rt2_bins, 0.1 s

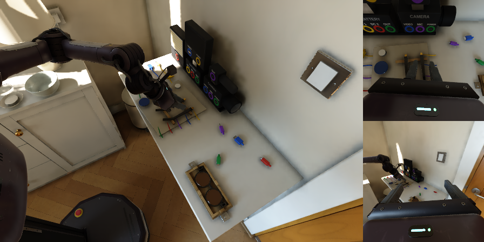R 443 -315 340, 66 74 -11, 75 -65 13, 110. L 601 182 88, 62 0 -78, -1 -100 -1, 30. Base. Camera 422 -266 662, 21 53 -82, 92 -40 -2

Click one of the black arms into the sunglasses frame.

0 128 128 128 128 128 128 0 129 141 123 127 126 139 186 128 128 128
